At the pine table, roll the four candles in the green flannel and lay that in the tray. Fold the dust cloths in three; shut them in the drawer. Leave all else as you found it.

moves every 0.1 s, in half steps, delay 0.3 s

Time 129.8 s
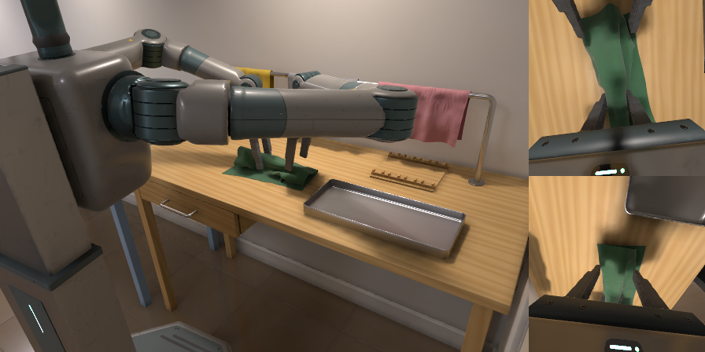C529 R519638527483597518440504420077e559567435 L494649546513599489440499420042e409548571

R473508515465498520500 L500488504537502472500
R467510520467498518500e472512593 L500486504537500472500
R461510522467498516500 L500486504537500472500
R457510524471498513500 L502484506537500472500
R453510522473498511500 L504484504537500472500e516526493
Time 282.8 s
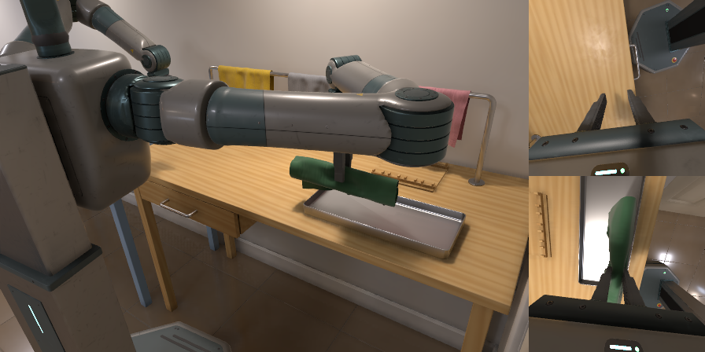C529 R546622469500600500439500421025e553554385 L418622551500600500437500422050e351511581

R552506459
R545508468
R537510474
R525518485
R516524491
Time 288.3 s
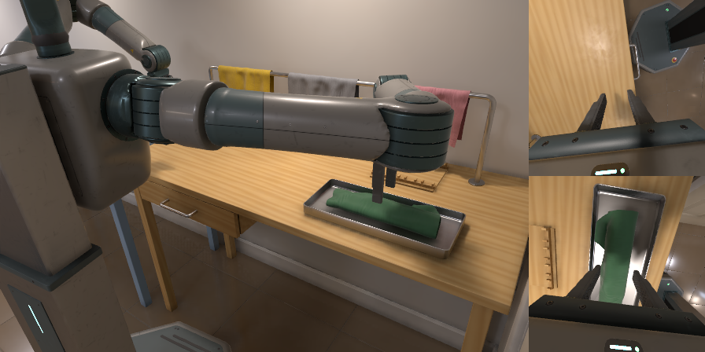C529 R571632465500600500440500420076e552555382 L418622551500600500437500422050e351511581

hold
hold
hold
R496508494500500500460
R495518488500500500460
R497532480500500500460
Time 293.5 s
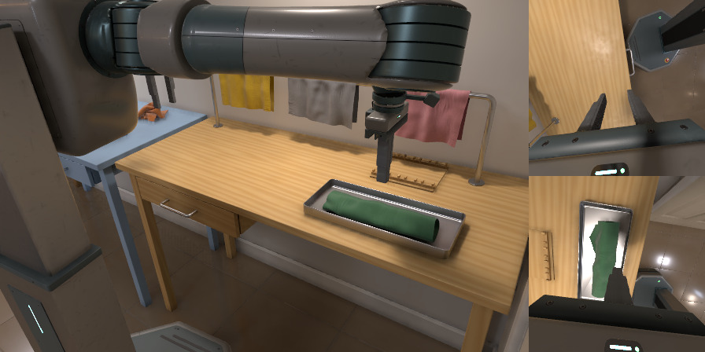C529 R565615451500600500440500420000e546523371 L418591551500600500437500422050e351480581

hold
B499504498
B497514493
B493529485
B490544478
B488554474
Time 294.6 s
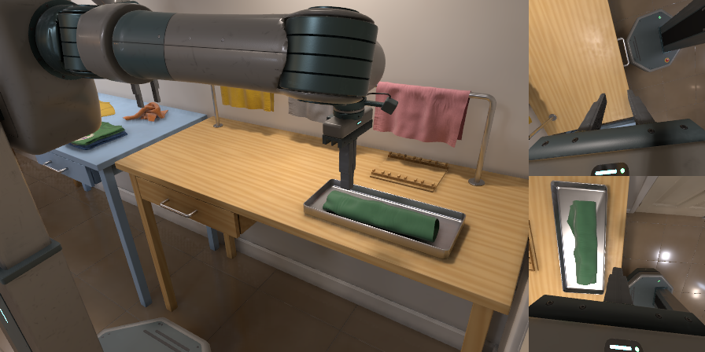C529 R539614444500600500433500426000e519523366 L402591557501600500430500428050e339480591

R504502496
hold
hold
hold
hold
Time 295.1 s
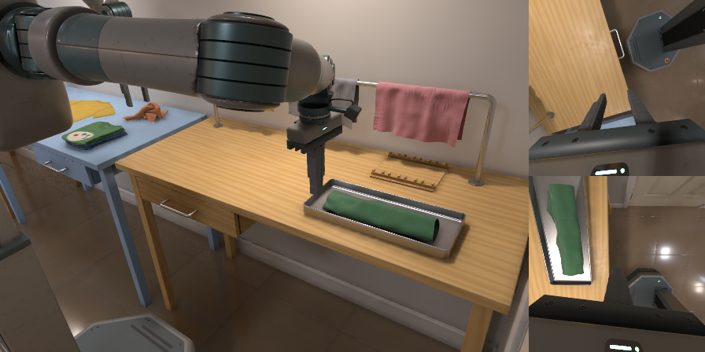C529 R525614441501600500429500429000e496523364 L394591561501600500427500432050e332480599

hold
hold
hold
hold
hold
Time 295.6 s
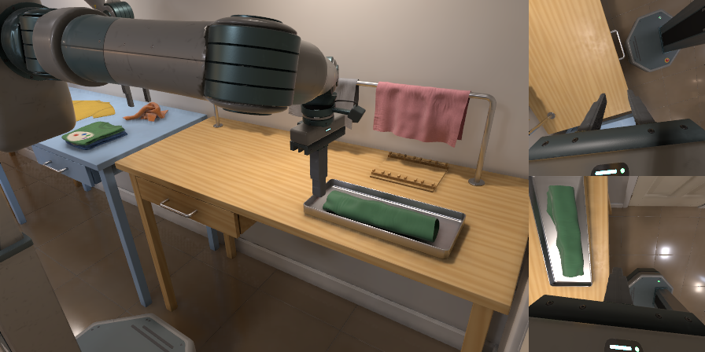C529 R526615440500600500429500429000e497523364 L395591560500600500427500432050e332480599

hold
hold
R496496502500500500540 L496502498500500500480
R491496516504502502540 L500516490
R486494535506506506540 L505536478502498498500
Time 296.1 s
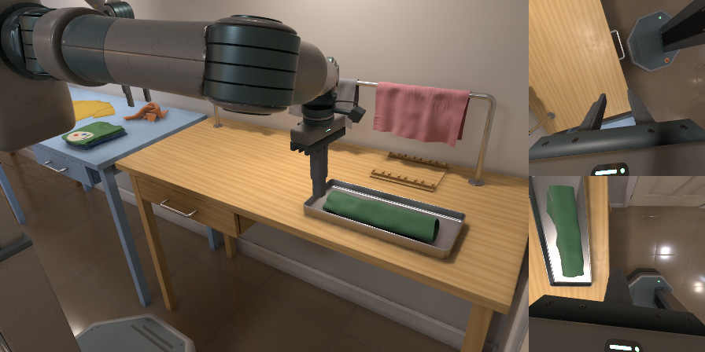C529 R526615440500600500429500429000e497523364 L395591560500600500427500432050e332480599

R477492561512510509522 L510564459504494498500
R472488583517512513500 L513586447504492496500
R467486598519514515500 L517598439504492496500e600570495
R465486602521516515500 L517602435504492496500e602582493
R465484602521516515500 L517604433504492496500e602592489
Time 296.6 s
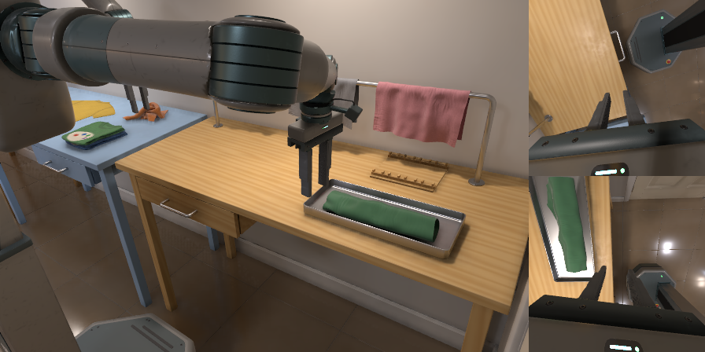C529 R524614446497600505427501432050e498523366 L396598556501600501428501431030e337483599

R465484602521516515500 L515604435504492496500e595604485
R465484606523516515500 L517604435504492494500e587612482
R463486612523518517500 L519604435504492494500e583616476
R464488618527518517500 L521602437504492494500e577616470
R464488624529520517500 L523598441504494494500
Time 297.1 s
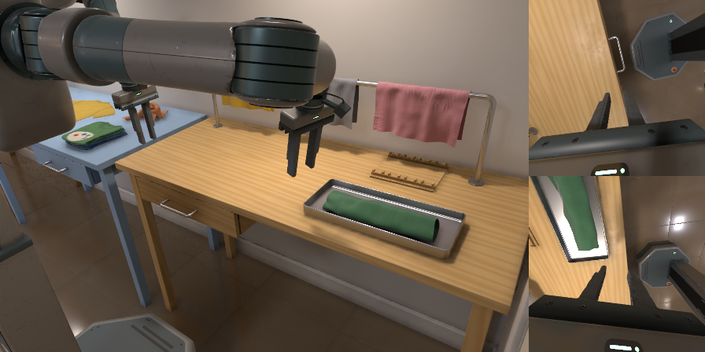C529 R517612468487597519420501441050e504525374 L401619543503600504432505427030e358500598

R466490628533520516500 L523590447504494496500e551614470
R468492632535520516500 L524580455504494496500e529620475
R470494630537520516500 L524570461504494496500e519612475
R472496629537520516500 L522566465504496496500e521594471
R474496629537520516500 L524562467504496494500e526574467
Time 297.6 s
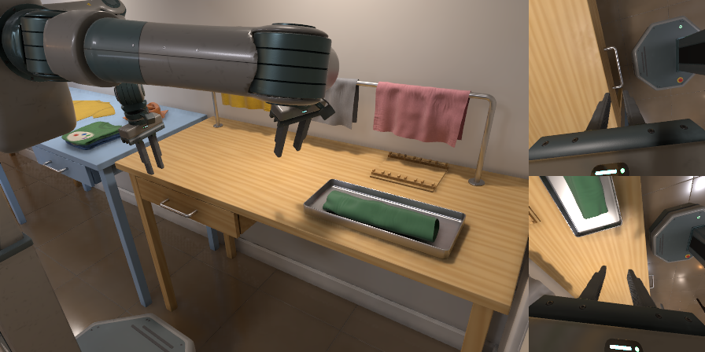C529 R510610493480589540412501453050e509528384 L406640531506600507436509423030e374524592

R476496623537520514500 L523560469504496496500
R481496605531518513500 L521550471504496496500
R484496583524514509500 L515538477
R488496551516508505500 L507522486
L502510494
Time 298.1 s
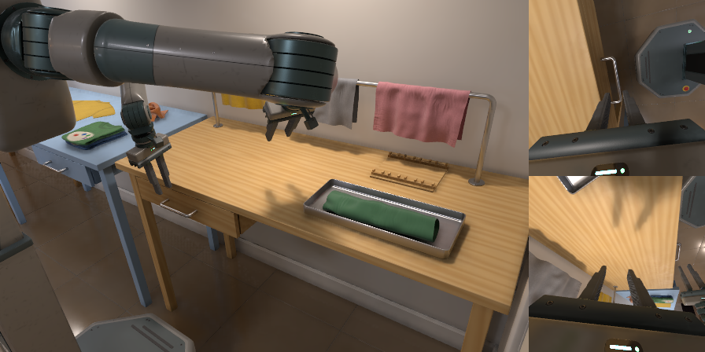C529 R505610520477574564406501466050e513533395 L411654524508599510439513422030e379543586

hold
hold
hold
L498508500
L500518502
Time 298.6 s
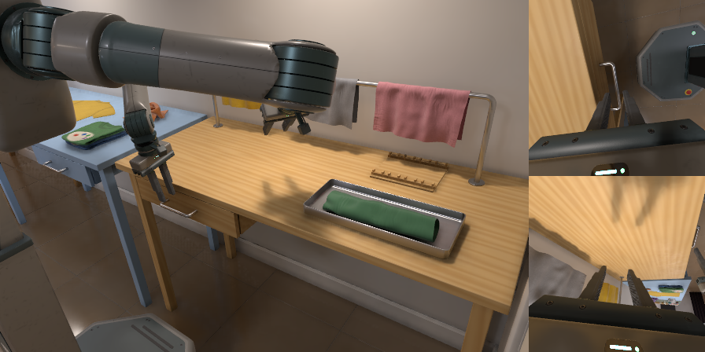C529 R504609528478567571404500470050e514536400 L413658522509599511440514421030e381549582

L502534504
L502544504e484546495
L504550504e474560495
L504554504
L504554506
L504552506
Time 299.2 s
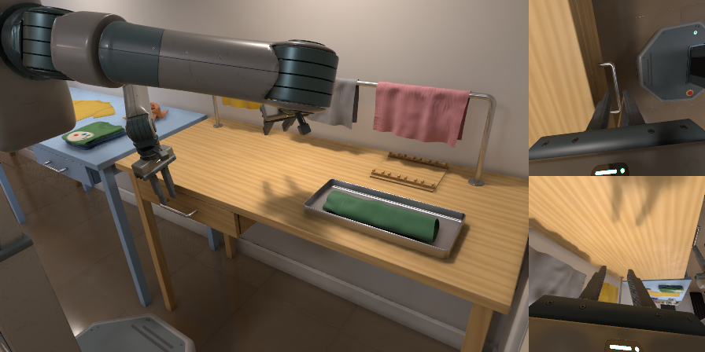C529 R504609528478567571404500470050e514536400 L414663522508599511440514421030e380552582

L504544504
L502534502
L500520500
hold
L498502500
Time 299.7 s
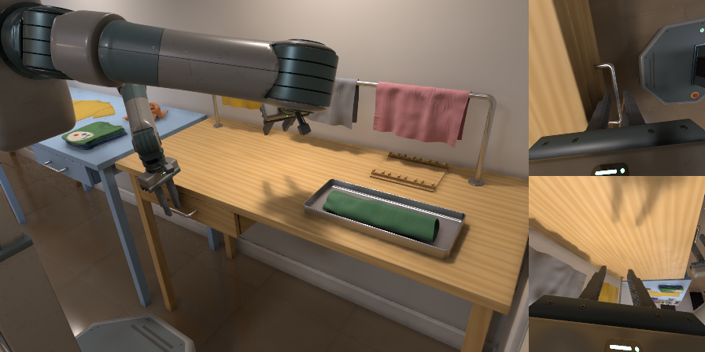C529 R504609528478567571404500470050e514536400 L415674523508599511440514421030e377563580

hold
hold
hold
L498498500500500500470
hold
hold
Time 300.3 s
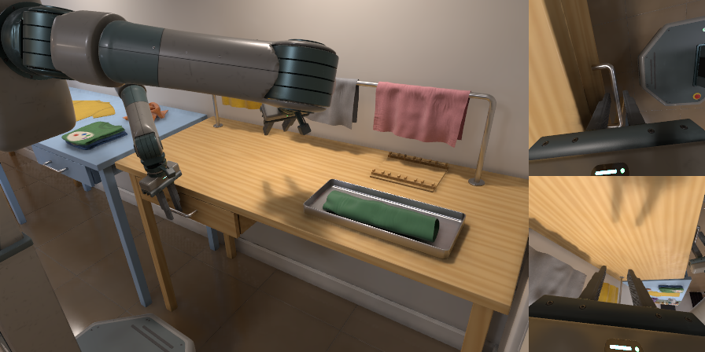C529 R504609528478567571404500470050e514536400 L415677523509599511440514421030e376565579

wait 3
L496498496
L494498492
L489498488
L485498483498502500500
L479498475496502502500
L474498467
L468498459494502504500
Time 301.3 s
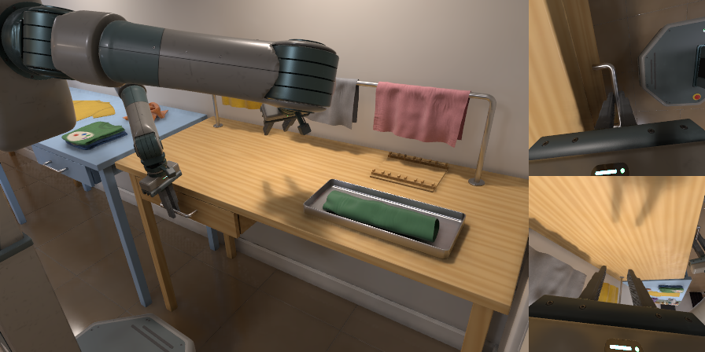C529 R504610528478567571404500470050e514536400 L415677523509599511441514421012e376565579

L464498454492502506500e506508492
L457498446490502506500e506512490
Re502498508 L453498440490502506500
L449498436490502506500
L447498432490502508500
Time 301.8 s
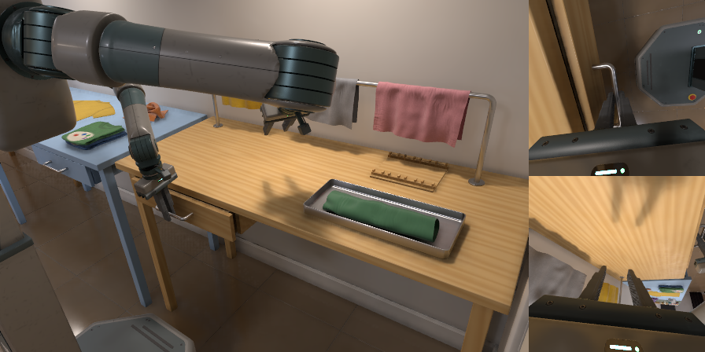C529 R504609528478567571404500470050e514536400 L412677518508599510441512420012e376567578

L445498431490502508500
L445500431490502508500
L443500429490502508500e503526480
L445500431490502508500
L445500433490502508500
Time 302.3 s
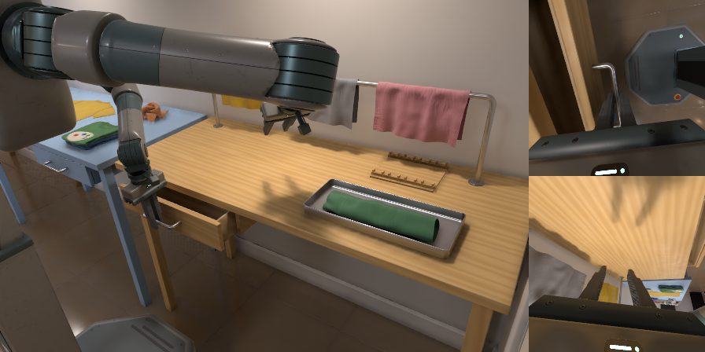C529 R504609528478567571404500470050e514536400 L403677507504600505440506420012e376571575

L449500436490502508500
L451500440490502508500
L455500446490502506500
L462500454492502506500
L466500462e503514486
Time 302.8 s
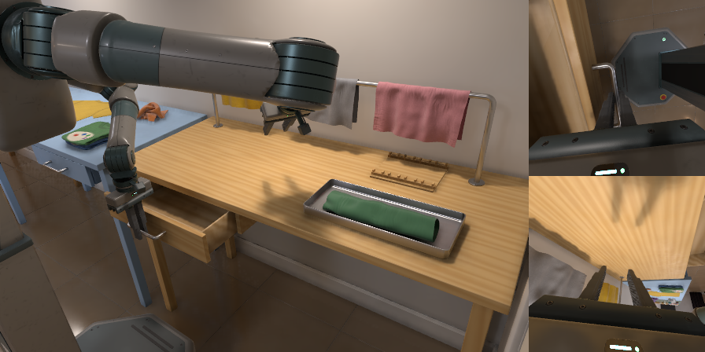C529 R504609528478567571404500470050e514536400 L394677495500600499440500420012e376577571

L475500471494502504500
hold
hold
hold
hold
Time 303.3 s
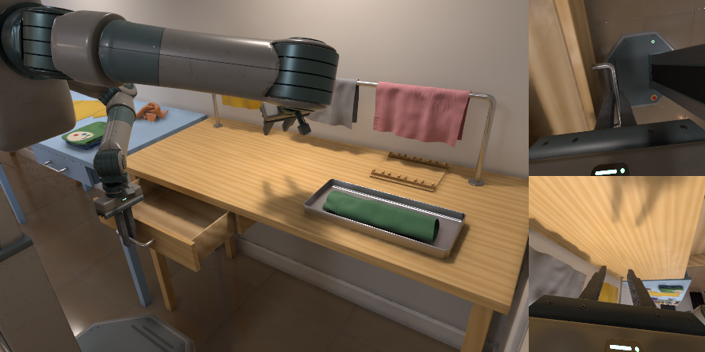C529 R504610528478567571404500470050e514536400 L388677487498600496440495420012e375582568

L490500490
L487500489
L485500485
L485500485496502504500
L485500485
L485500485
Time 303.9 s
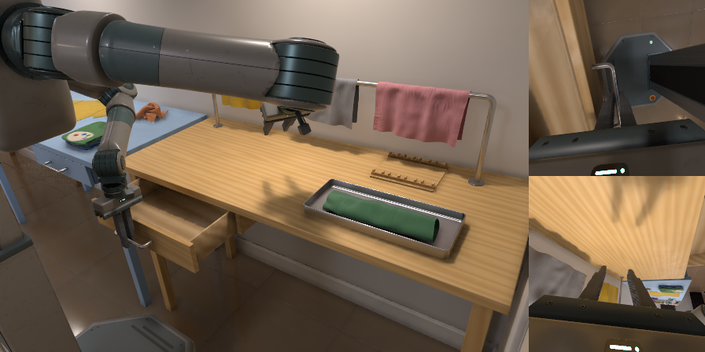C529 R504609528478567571404500470050e514536400 L387677486497600495440494420012e375582568

hold
hold
hold
hold
L487500489
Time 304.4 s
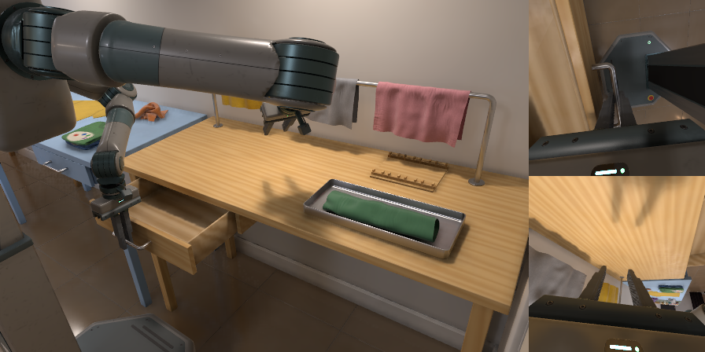C529 R504609528478567571404500470050e514536400 L386677485497600494441493420012e375583567

L485500485
L481500479496502504500
L477500475
L477500473494502504500
L475500473
L477500473494502504500
L477502473
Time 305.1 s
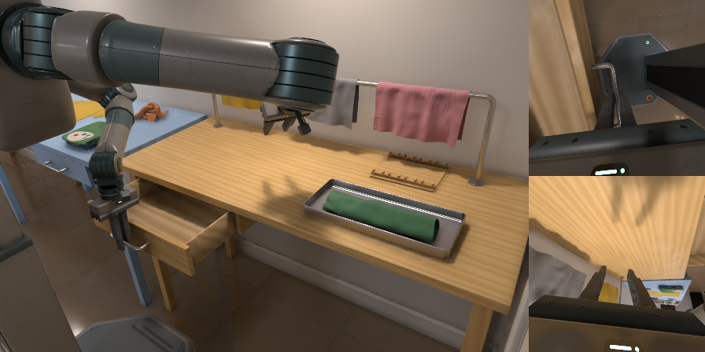C529 R504609528478567571404500470050e514536400 L385677483496600494441493420012e375584566

L477502473
L477500473496502504500e505506488
L477500475496502504500
L479500477
L483500483496502504500
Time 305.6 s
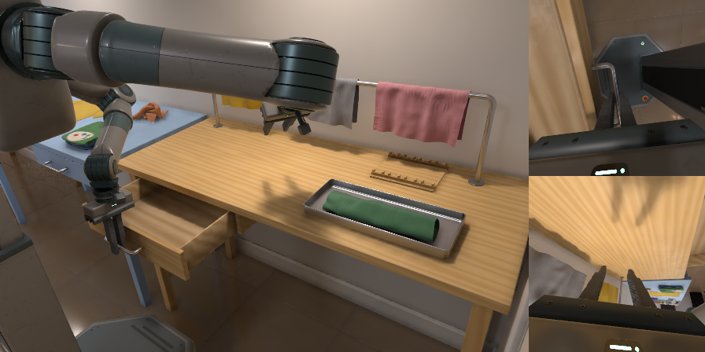C529 R504609528478567571404500470050e514536400 L382677479495600492441490420012e374586564

hold
hold
hold
L494500494498502502518
L494500496
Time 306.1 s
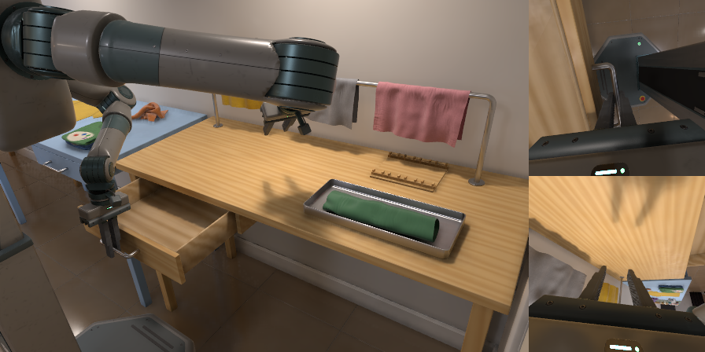C529 R504609528478567571404500470050e514536400 L380677476494599491441489420012e374588563

L496500498
L500496502
hold
hold
hold
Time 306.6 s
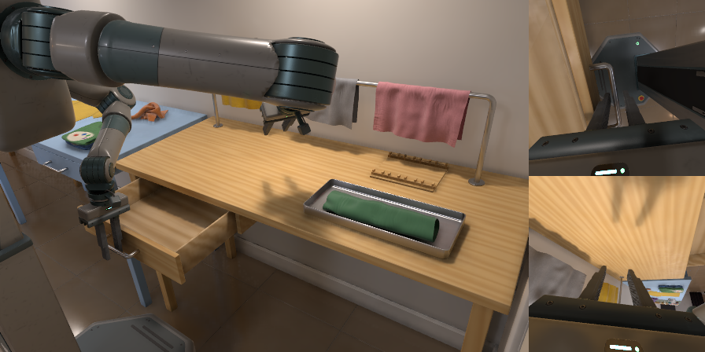C529 R504609528478567571404501470050e514536400 L379677475493599490440487421030e374588563

hold
L498478502
L498454504500502500500
L500418508498504500500e525454523
L501396514498506500500e531438529
L501384530498514498500e532418543
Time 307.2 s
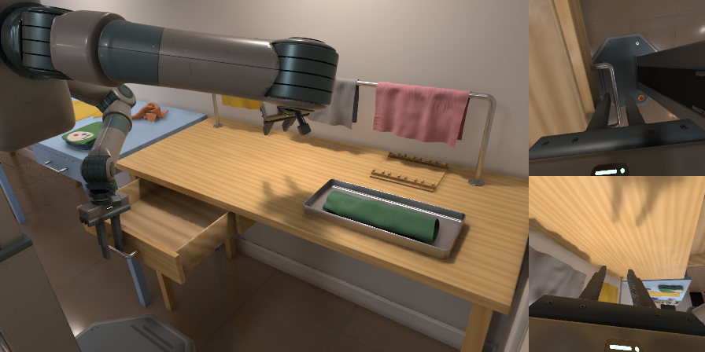C529 R504609528478567571404500470050e514536400 L379676475492599490440487421030e375587563

L498388548500522498500e527404553
L497402568500534496500e517388565
L496416580500540496500
L496430588500544496500
L494440590498544496500
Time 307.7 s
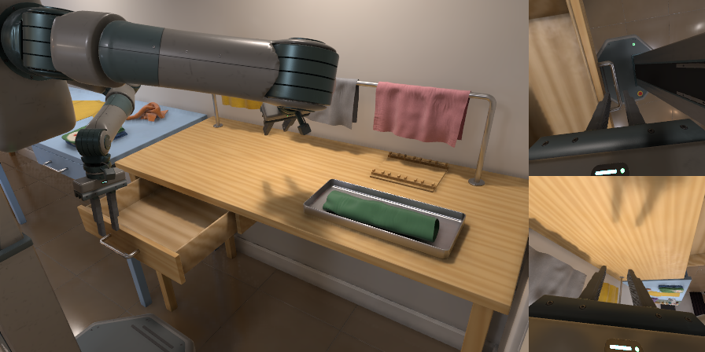C529 R504609528478567571404500470050e514536400 L380656480493599489435487425030e380574570

L494446590500544496500
L494448590500544496500e465378566
L494448588500544494500e463376556
L496448590500544494500
L494448590500544494500e438386551
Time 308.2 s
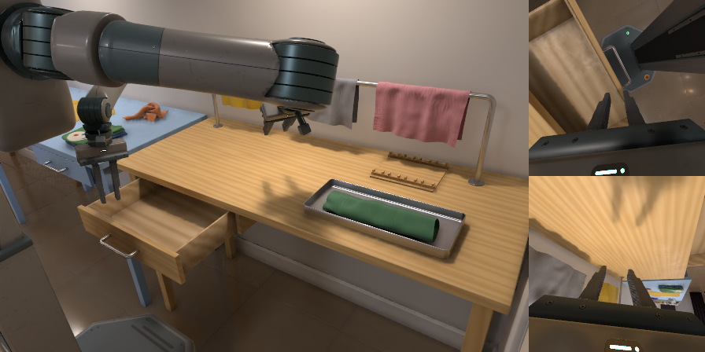C529 R504609528478567571404500470050e514536400 L379641498493599491415489448030e378551585

L494448590500544496500e418406554
Re500504504 L494448590498544496500e402422553
Re500506504 L496450586498542496500e392440549
L496458574500538496500e408450538
L495468558500530496500e433458521
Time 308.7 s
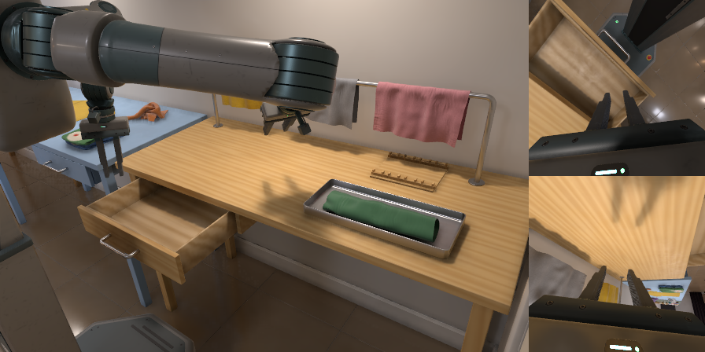C529 R504609528478567571404500470050e514536400 L379631516494600492403493478030e367527596

L496480534
hold
hold
hold
hold
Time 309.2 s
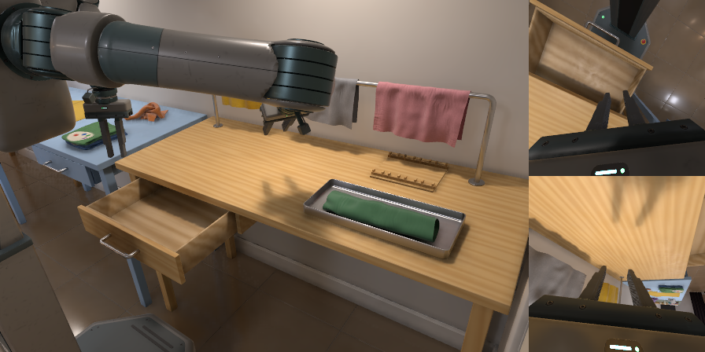C529 R504609528478567571404501470050e514536400 L378622531495600493400495503030e349516603

hold
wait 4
R496498508500502500482 L503498516504506498503
R495498516502502500500 L508496534510514496500
R495500528504502502500 L517492559516522491500e474488507
R494502536506504502500 L522488577519528487500e458492510
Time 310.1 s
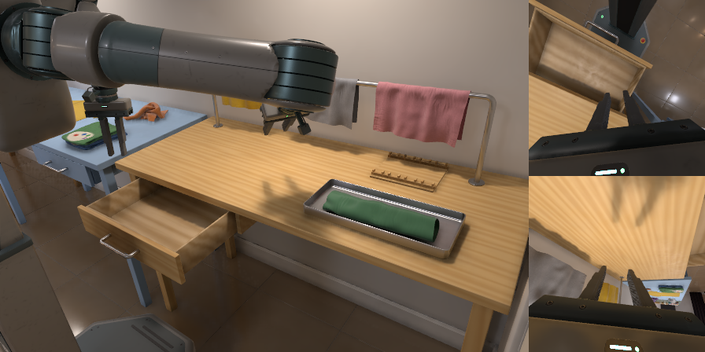C529 R504609528478567571404500470050e514536400 L378622532495600493400495503030e349515603

R494502542508504502500 L526486591523532485500e449494512
R492500546508504502500 L529484595525534485500e443500515
R494500544508504502500 L531484595525536485500e445494513
R494500546508504502500 L531484595525536487500e446494511
R494502544508504502500 L531484595525536487500e440500511
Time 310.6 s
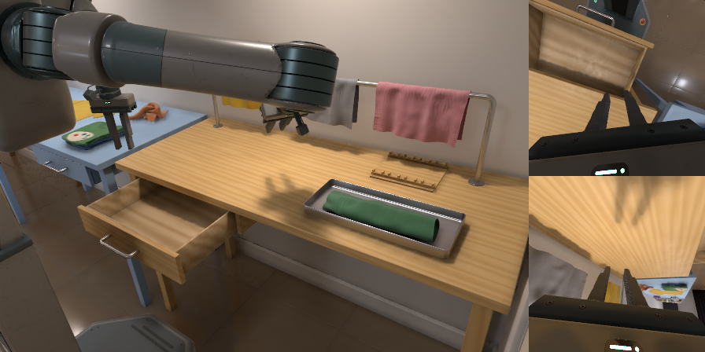C529 R503610534479564574404500472032e515538404 L382621543501600503402500518033e343513605

R492500544508504502500 L531484595527534485500e436504511
R492500544506504502500 L530482593525534485500e432508509
R492500546506504500500e504508544 L530484593525534485500e426518506
R492500546508504500500e504510544 L533482595525534485500e426516508
R494500548508504502500e502512544 L537486594525534483500e422526504
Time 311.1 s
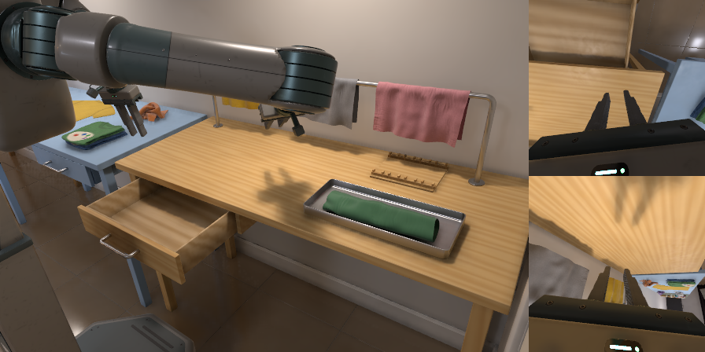C529 R503611543480560578403500475032e515541411 L389618563514597519410504543033e331513607

R494502550508504502500 L541486594525534481500e422532502
R495502552508504502500 L543488594525534479500e422532500
R495502556508506502500 L547490596525532477500e422540498
R495502558508506502500e500510536 L551492596523532475500e428540495
R495504560510506502500e497524554 L557494595521532473500e436546493
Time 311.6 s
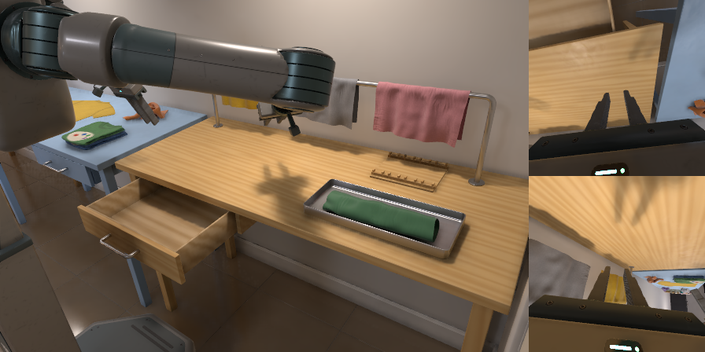C529 R502611553481555581403500477032e516543419 L396615583531590530424504565033e315516609

R495502564510504502500 L561496595521530473500e443554491
R495504566510504502500 L565498595519530471500e451558490
R495502568510504502500 L567502593519528469500e459572488
R495506570510506500500 L569504593516528467500e465584486
R497504572510506502500 L571502593516528465500e473592483
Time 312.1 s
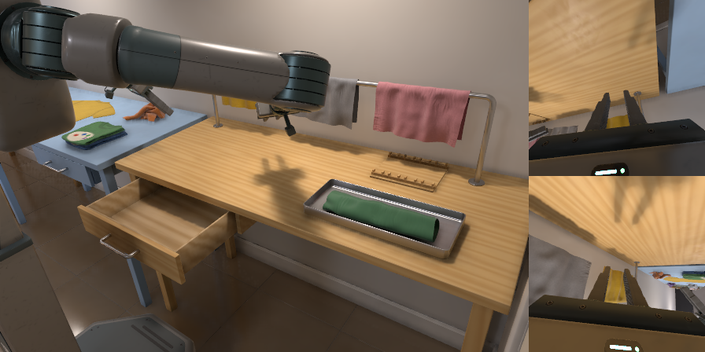C529 R501612566483550585402500481032e516547429 L408613603553578534442504581033e300524608

R497504572510506502500 L571502593514528465500e487600481
R497502570510506502500 L571502593514528465500e505594482
R497502570510506500500 L568504591514528465500e523584485
R495504568508506500500 L568502587514526465500e548564492
R497502558508504502500 L560500575513522469500
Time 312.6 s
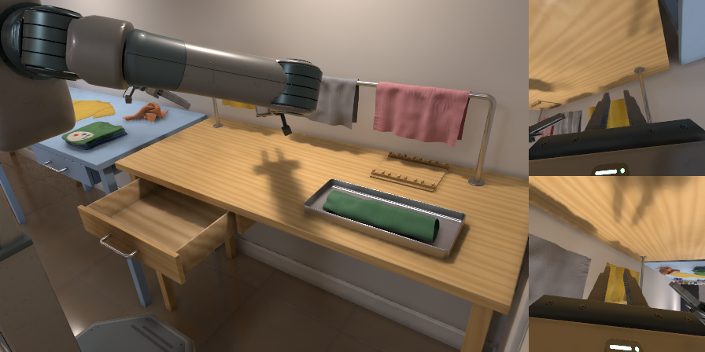C529 R501614581486544589401500484032e513552442 L422614623574560529461504592033e294540605

R496502544506504502500 L547498558511518475500
R499498526 L530496535e546512504
Le528504503
hold
hold
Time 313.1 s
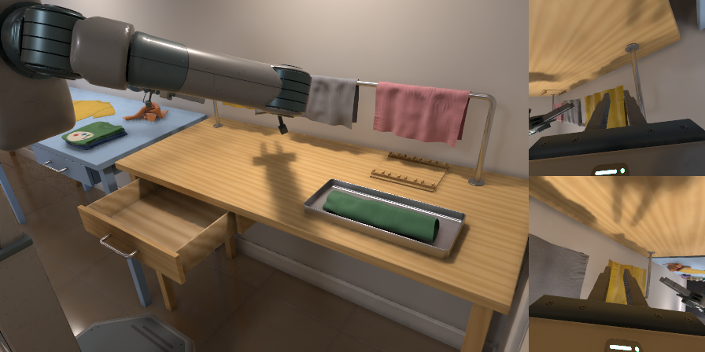C529 R500615595488538592401500487032e509557453 L435616641590540519479501598033e301552603

hold
hold
hold
hold
L502496496
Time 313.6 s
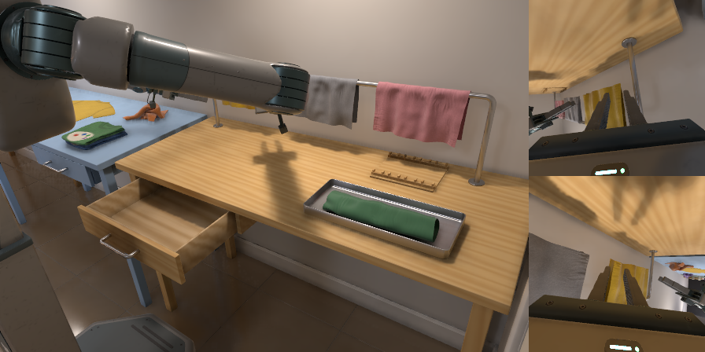C529 R501615596489538592401500488032e509557455 L437615643591537518481500598033e304552603

hold
hold
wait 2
R492500504502500500508e499484522 L506502498500502500517
R490502510502498500500 L516506497500506500500
R487504523 L530510497500510500500e557480509
